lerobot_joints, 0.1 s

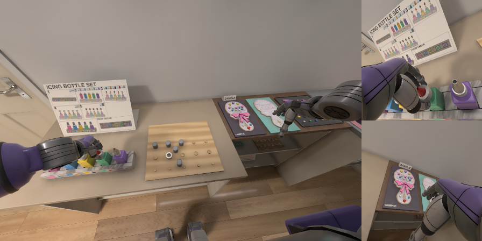R joints 110 104 -111 127 50 -64 62, 332 -450 1062, 0 0 -100, 88 -48 0, 96, tips 15 -12 123, 21 106 124, 4 106 125, -13 107 122. L joints 77 74 -104 124 25 -64 94, 378 307 941, -1 1 -100, -94 -35 1, 27, tips 15 -24 124, 24 -66 125, 7 -65 125, -10 -42 57. Torso joints 537. Base. Camera 83 -12 1430, 65 -10 -75, -15 -99 0
{"right_j1.pos": 109.9, "right_j2.pos": 104.1, "right_j3.pos": -111.1, "right_j4.pos": 126.8, "right_j5.pos": 50.1, "right_j6.pos": -63.6, "right_j7.pos": 61.7, "right_grip.pos": 100, "right_thumb_x.pos": 15.0, "right_thumb_y.pos": -12.1, "right_thumb_z.pos": 123.1, "right_index_x.pos": 21.1, "right_index_y.pos": 105.7, "right_index_z.pos": 124.2, "right_middle_x.pos": 4.0, "right_middle_y.pos": 106.3, "right_middle_z.pos": 125.3, "right_ring_x.pos": -12.5, "right_ring_y.pos": 106.7, "right_ring_z.pos": 121.6, "left_j1.pos": 77.2, "left_j2.pos": 73.6, "left_j3.pos": -103.6, "left_j4.pos": 124.0, "left_j5.pos": 24.7, "left_j6.pos": -64.1, "left_j7.pos": 94.0, "left_grip.pos": 28, "left_thumb_x.pos": 15.2, "left_thumb_y.pos": -24.2, "left_thumb_z.pos": 124.2, "left_index_x.pos": 24.2, "left_index_y.pos": -66.4, "left_index_z.pos": 125.1, "left_middle_x.pos": 6.6, "left_middle_y.pos": -65.5, "left_middle_z.pos": 124.8, "left_ring_x.pos": -10.2, "left_ring_y.pos": -41.9, "left_ring_z.pos": 56.7, "t1.pos": 537.5, "forward.pos": 0.0, "left.pos": 0.0, "turn_left.pos": 0.0}

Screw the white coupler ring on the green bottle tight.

{"right_j1.pos": 109.9, "right_j2.pos": 104.0, "right_j3.pos": -111.1, "right_j4.pos": 126.8, "right_j5.pos": 50.1, "right_j6.pos": -63.7, "right_j7.pos": 61.7, "right_grip.pos": 100, "right_thumb_x.pos": 14.9, "right_thumb_y.pos": -12.0, "right_thumb_z.pos": 123.1, "right_index_x.pos": 21.1, "right_index_y.pos": 105.6, "right_index_z.pos": 124.3, "right_middle_x.pos": 3.9, "right_middle_y.pos": 106.3, "right_middle_z.pos": 125.3, "right_ring_x.pos": -12.6, "right_ring_y.pos": 106.7, "right_ring_z.pos": 121.6, "left_j1.pos": 78.8, "left_j2.pos": 79.9, "left_j3.pos": -105.2, "left_j4.pos": 120.6, "left_j5.pos": 30.3, "left_j6.pos": -40.3, "left_j7.pos": 65.8, "left_grip.pos": 12, "left_thumb_x.pos": 15.2, "left_thumb_y.pos": -38.2, "left_thumb_z.pos": 121.2, "left_index_x.pos": 23.4, "left_index_y.pos": -60.0, "left_index_z.pos": 123.3, "left_middle_x.pos": 6.3, "left_middle_y.pos": -58.8, "left_middle_z.pos": 122.4, "left_ring_x.pos": -10.2, "left_ring_y.pos": -42.4, "left_ring_z.pos": 55.7, "t1.pos": 537.3, "forward.pos": 0.0, "left.pos": 0.0, "turn_left.pos": 0.0}
